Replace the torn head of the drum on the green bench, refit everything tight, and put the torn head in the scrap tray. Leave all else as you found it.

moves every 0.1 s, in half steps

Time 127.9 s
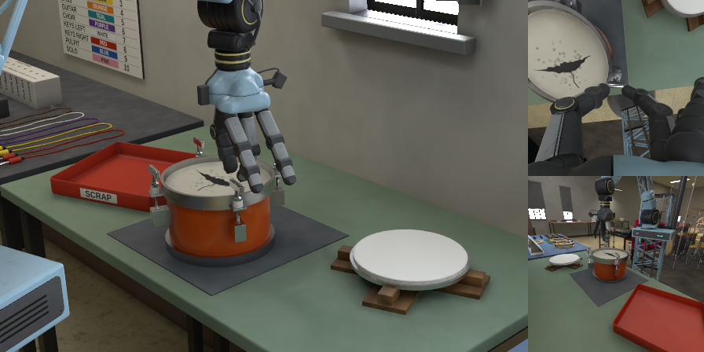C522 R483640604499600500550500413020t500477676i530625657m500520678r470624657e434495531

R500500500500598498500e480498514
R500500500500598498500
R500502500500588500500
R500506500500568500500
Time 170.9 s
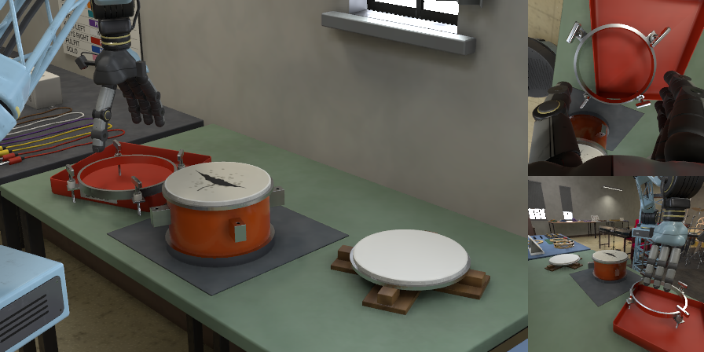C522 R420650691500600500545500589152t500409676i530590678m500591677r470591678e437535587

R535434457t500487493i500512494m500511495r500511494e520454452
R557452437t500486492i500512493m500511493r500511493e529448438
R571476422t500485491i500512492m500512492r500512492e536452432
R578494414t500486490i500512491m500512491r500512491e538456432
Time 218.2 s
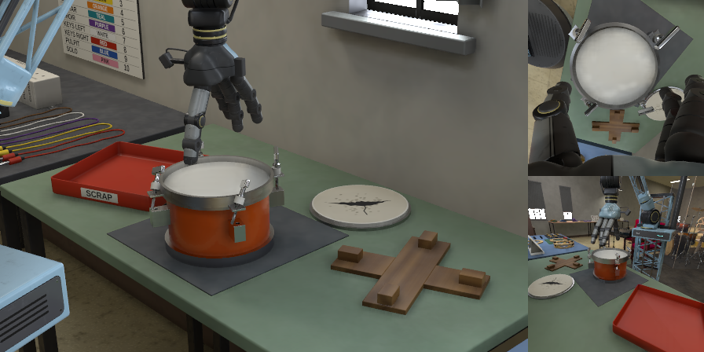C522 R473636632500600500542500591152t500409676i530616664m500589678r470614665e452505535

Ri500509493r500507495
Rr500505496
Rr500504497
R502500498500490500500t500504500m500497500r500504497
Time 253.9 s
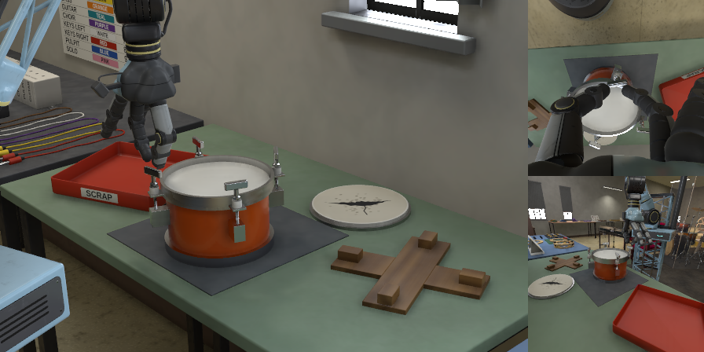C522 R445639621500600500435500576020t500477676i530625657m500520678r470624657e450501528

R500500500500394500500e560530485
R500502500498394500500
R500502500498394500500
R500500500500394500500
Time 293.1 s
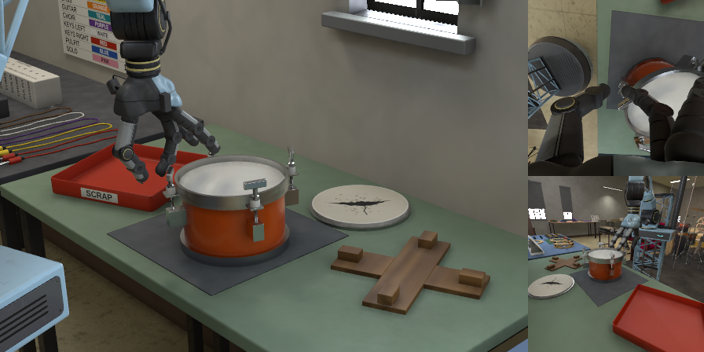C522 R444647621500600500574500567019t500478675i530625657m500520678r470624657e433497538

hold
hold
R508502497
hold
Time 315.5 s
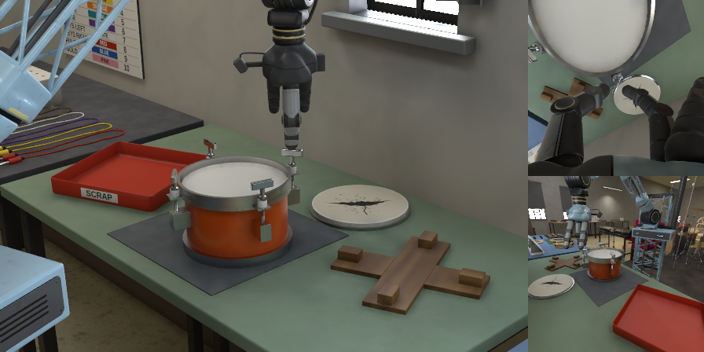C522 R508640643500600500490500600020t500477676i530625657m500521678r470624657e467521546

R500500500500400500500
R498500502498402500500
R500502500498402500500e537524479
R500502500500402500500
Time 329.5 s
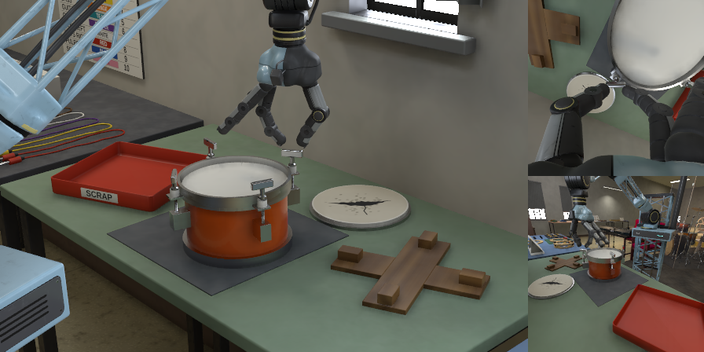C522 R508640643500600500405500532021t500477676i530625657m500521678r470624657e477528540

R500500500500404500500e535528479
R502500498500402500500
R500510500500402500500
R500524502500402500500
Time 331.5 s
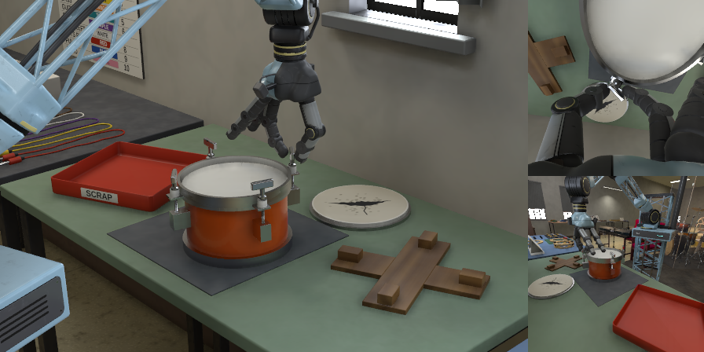C522 R508647643500600500424500565020t500477676i530625657m500521678r470624657e475528544

R498500500500534500500
R498500500500526500500
hold
R500500500500502500500t500501499
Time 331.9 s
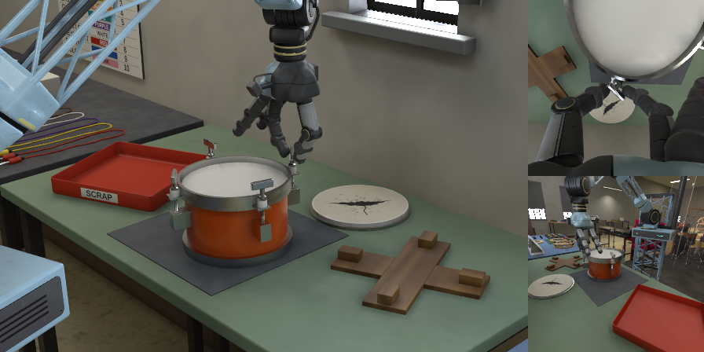C522 R508647643500600500436500577020t500477676i530625657m500521678r470624657e474527545

hold
hold
R498500500500512500500
R498500500500530500500
R498498500500534500500
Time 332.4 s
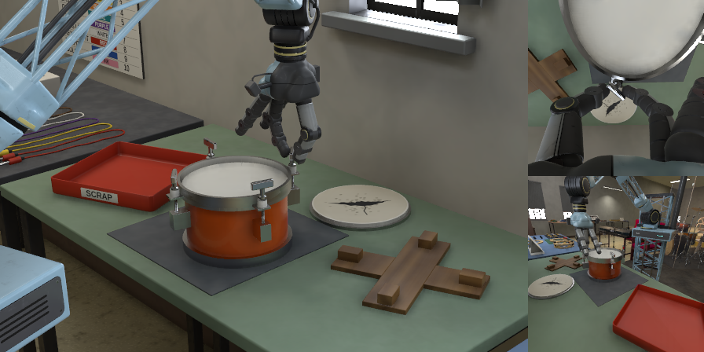C522 R508647643500600500443500582021t500477676i530625657m500521678r470624657e473527545

hold
hold
R498500498500504500500
R498500498500520500500
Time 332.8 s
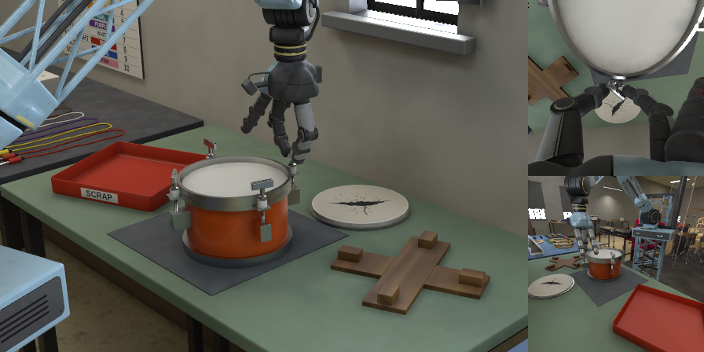C522 R508647643500600500451500587021t500477676i530625657m500521678r470624657e472526546

R498500500500534500500
R498500500500530500500
hold
Rt500502500
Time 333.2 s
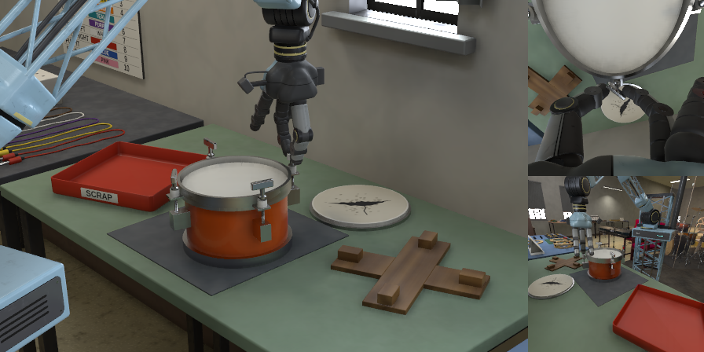C522 R508647643500600500466500594021t500476676i530625657m500521678r470624657e470525547

hold
hold
R498500500500520500500t500503499
R498500500500536500500
R498498500500530500500m500498499
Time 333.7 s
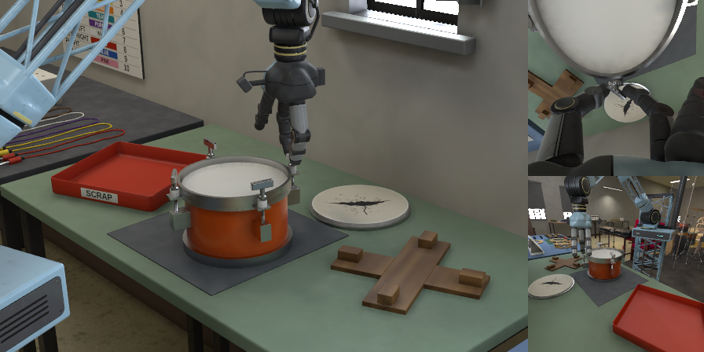C522 R508647643500600500477500597021t500477676i530625657m500522678r470624657e469524548

R498500500500514500500
hold
hold
R498500500500520500500m500497499
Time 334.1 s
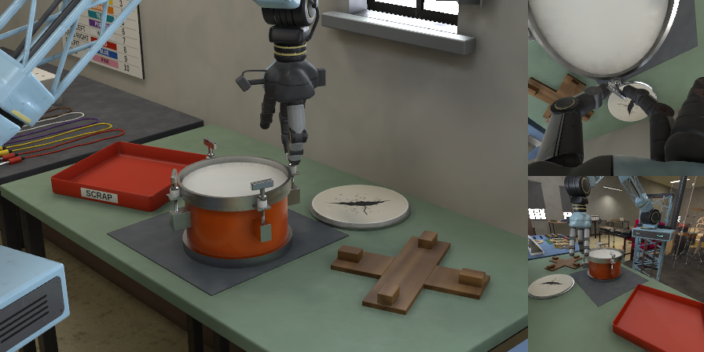C522 R508647643500600500483500598022t500477676i530625657m500522678r470624657e468524548

R498498500500536500500
R498498500500532500500m500496499
Rm500496499
R498500502t500507498i500498501m500493498r500498502
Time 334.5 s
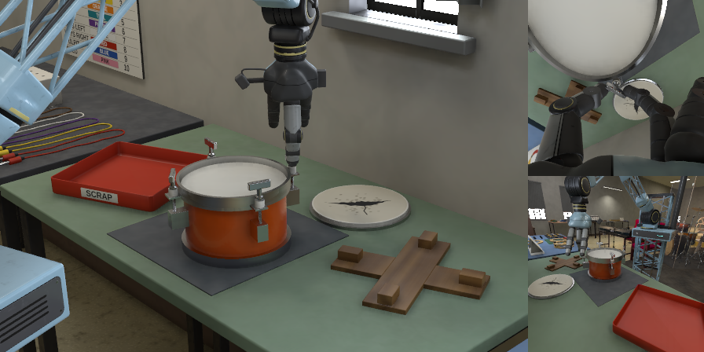C522 R508647643500600500497500600026t500474677i530625657m500523678r470624657e467523549

Rt500511497i500495505m500487496r500496504
Rt500514496i500492506m500483494r500493506
R498500502500510500500i500492506r500492506
R498500502502516500500t500513496i500492506m500485495r500492506e500498500
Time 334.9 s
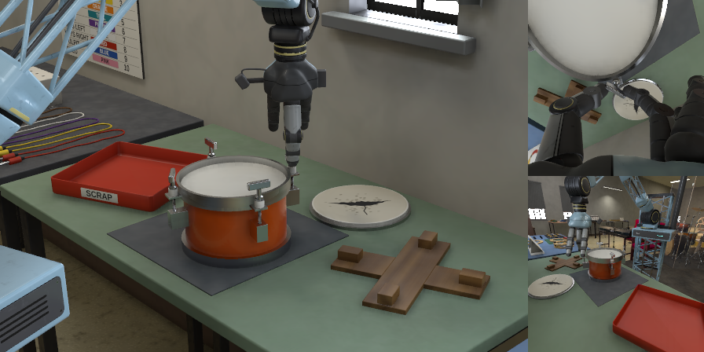C522 R508647643500600499497501600025t500474677i530617663m500522678r470618662e467523550

R498500502502518500500i500492506m500486495r500492506
R499500504502516500500t500512496i500492505m500487495r500492505
Ri500492505r500492505
Ri500492505m500488496r500492505
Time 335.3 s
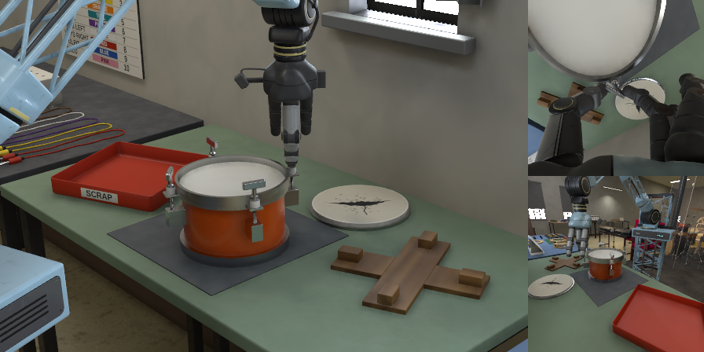C522 R508647642499600500502500600025t500474677i530608669m500522678r470609668e467523549

Ri500492505r500492505
Rt500513496i500492505m500487495r500492504
R501500504500514498500i500493503m500486495r500491504
R501500504500520498500r500493504
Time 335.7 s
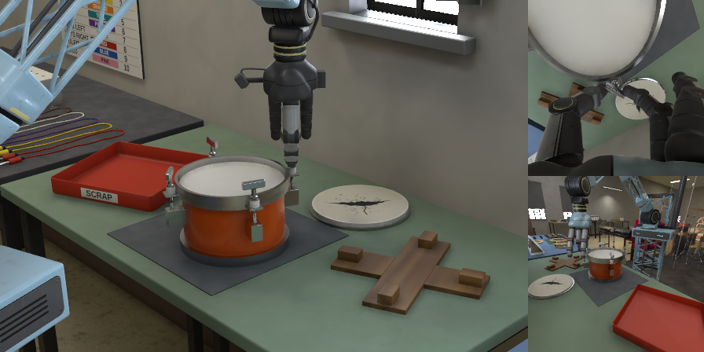C522 R508647642500600499503501600025t500473677i530599675m500522678r470599674e467523549

Ri500497501
R501500506502514500500i500498501m500487495
hold
hold
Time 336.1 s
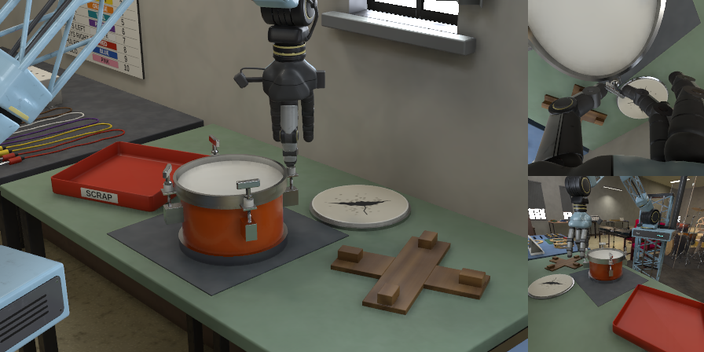C522 R507647642500600499507501600025t500473677i530596676m500521678r470595676e466523550

hold
hold
R501486504502472500500
R500472502502444500500
R496458491502454500500
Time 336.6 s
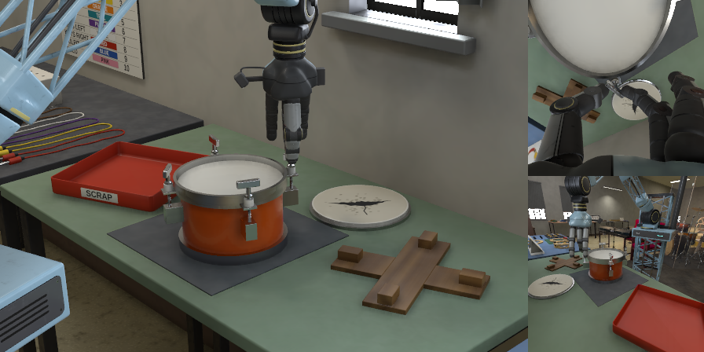C522 R507646643500600500494500600020t500476676i530595676m500519677r470595677e467523548

R487456472500486500500t500508497m500493498
R475472440500508500500t500495502i500530481m500507503r500530480
R462486415500512500500e466444439
R456494402500514500500e463442434
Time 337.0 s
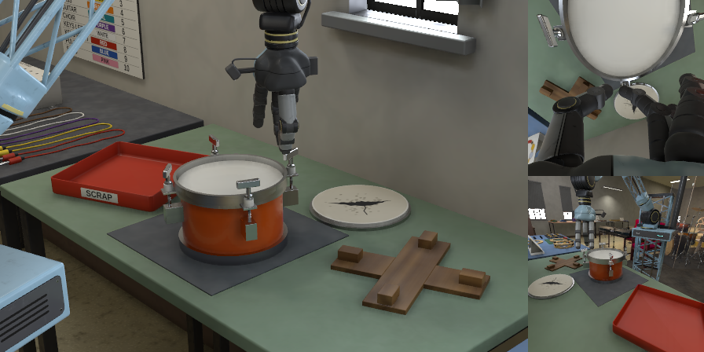C522 R504640635500600500483500599009t500483674i530609669m500515676r470609669e463514539

R467498433t500496501
R486502470
hold
hold
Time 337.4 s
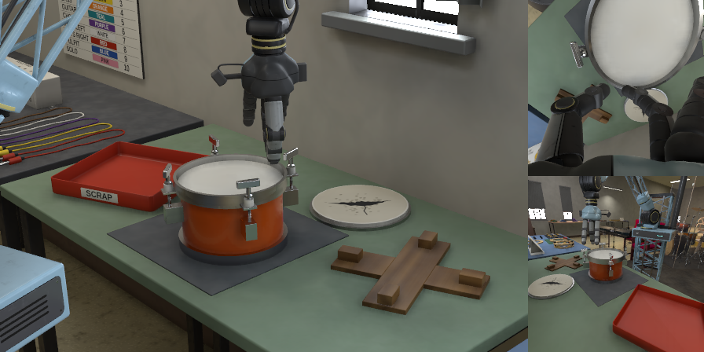C522 R499639624500600500488500599020t500477676i530624657m500520678r470624657e459509533

hold
R494500487500502500500
R487500474500504500500
R479498453500506500500
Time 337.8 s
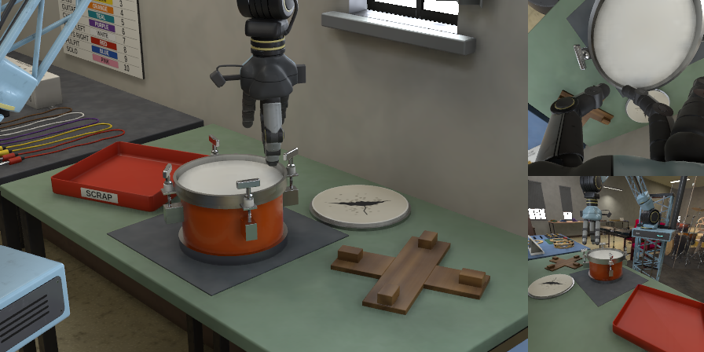C522 R498639621500600500489500599020t500477676i530624657m500520678r470625657e458508532

R473498442500508500500
R469502432500508500500
R470500434500508500500
R476500449500506500500
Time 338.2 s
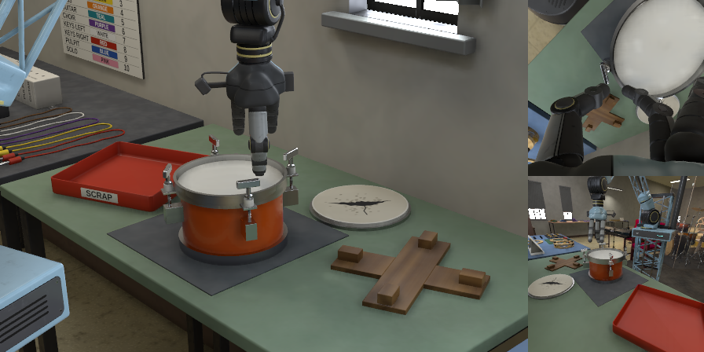C522 R492639609500600501495499600020t500477676i530624657m500520678r470625657e451501525

R486500466498506500500
R493500483
hold
hold
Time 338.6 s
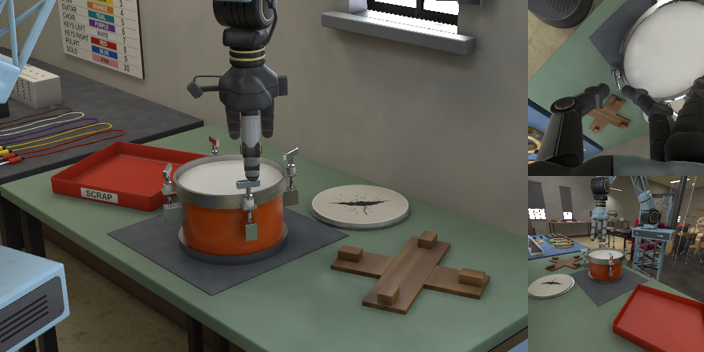C522 R490639605500600500497500600020t500477676i530624657m500520678r470625657e448499523

hold
R498516502500508500500
R497530505500522500500
R497536505500552500500
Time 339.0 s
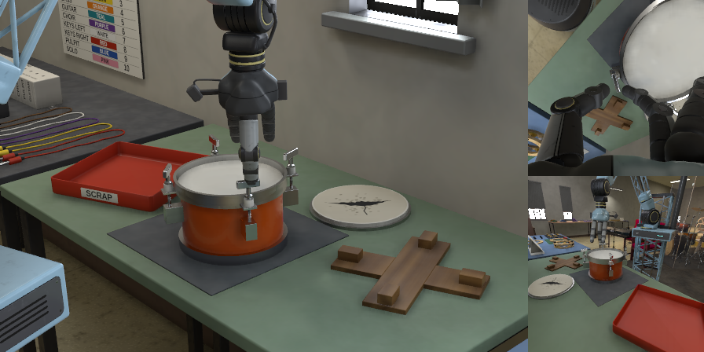C522 R490641605500600500501500600020t500477676i530624657m500520678r470625657e449500525

R498530502500580500500
R498518500502598500500
R500508500502602500500e478496522
R502500500502604500500e475494519
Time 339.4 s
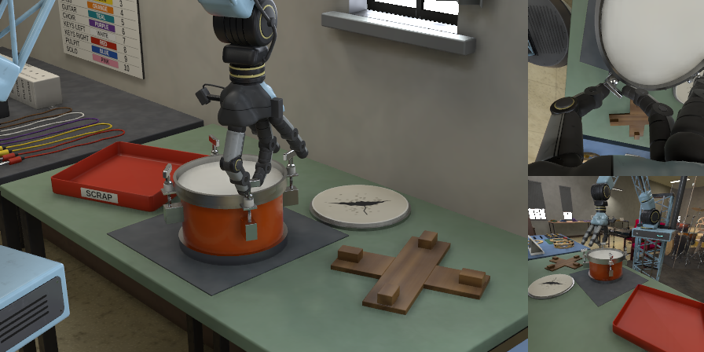C522 R489646605500600500554500584020t500477676i530624657m500521678r470625657e446500531

R500498500500602500500
R498500502500602500500t500501500
R498500502500602500500
R500496502500586500500t500502500
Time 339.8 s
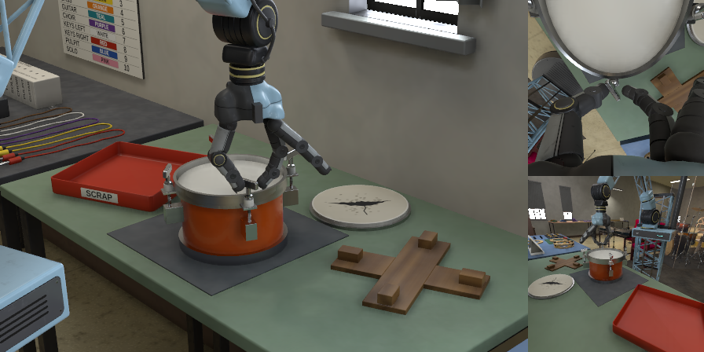C522 R489646605500600500598500520021t500476676i530624657m500520678r470625657e440499535

R502486502500518500500
R500476502500448498500
R502470498500408498500t500502499e514492465
R500468498500402500500t500502499
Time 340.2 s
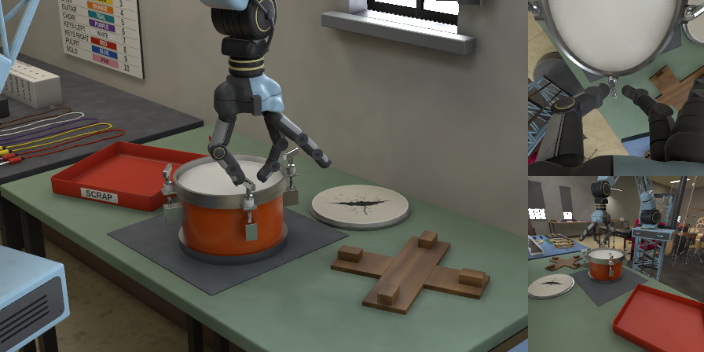C522 R489643605500600500596500527020t500477676i530624657m500521678r470625657e439498533

R502476500500400500500t500500499
R500488500498400500500t500499500
R498498500498398500500
R500500500498398500500
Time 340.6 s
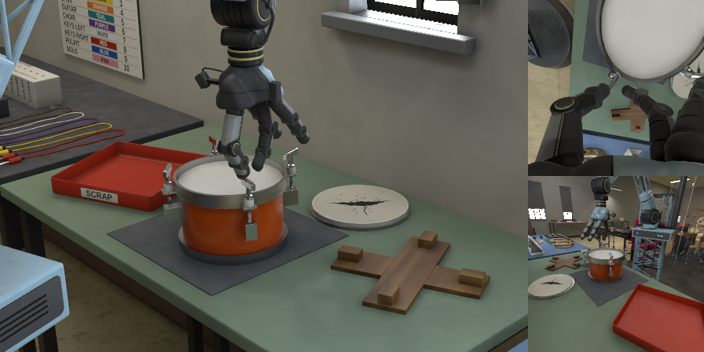C522 R489639605501600500549500587020t500477675i530624657m500521678r470625657e443498528

R502500498500398502500
R500500500500398502500e533510471
R500500500500398500500
R500500500500398500500
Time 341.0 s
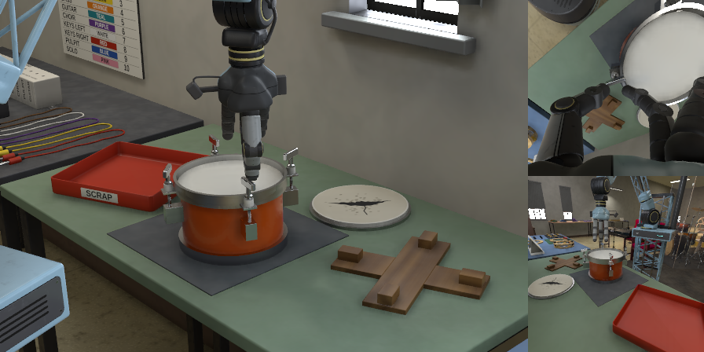C522 R489639605500600500480500598020t500477676i530624657m500520678r470625657e449499522

R500500500500398500500
R500500500500398500500e540516472
R500502500500398500500
R500500500500398500500
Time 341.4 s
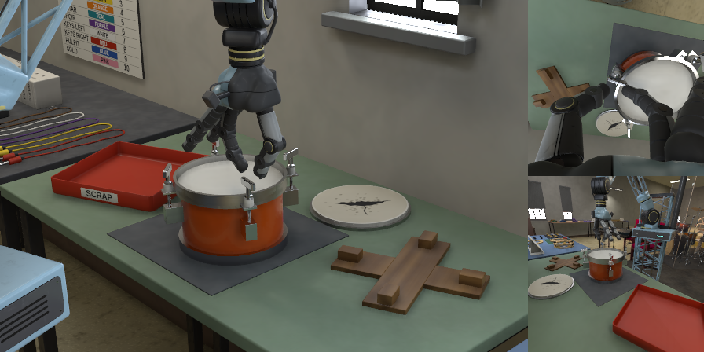C522 R489639605500600500421500561020t500477676i530624657m500520678r470625657e456502517

R500500500498400500500
R500506500498398500500
R500522500500394500500e556536475
R502534500500420500500e552536482
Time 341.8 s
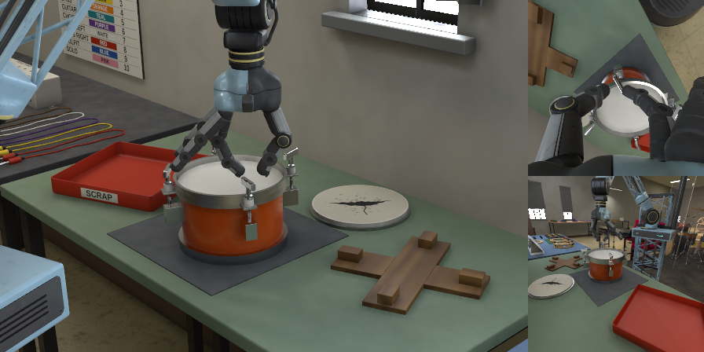C522 R489641605500600500400500493020t500477676i530624657m500521678r470625657e465507512

R502536500500494500500e520516507
R498526500500564500500e483492528
R498512500500602500500e462478536
R500504500502608500500e457476532
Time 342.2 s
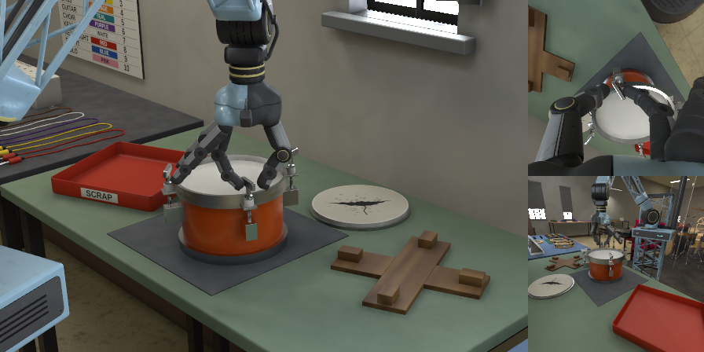C522 R489646605500600500401500516021t500477676i530624657m500522679r470625657e465508516

R502500502502606500500m500498499
R500498500500604500500
R500498502500602500500
R500500500500602500500m500498499
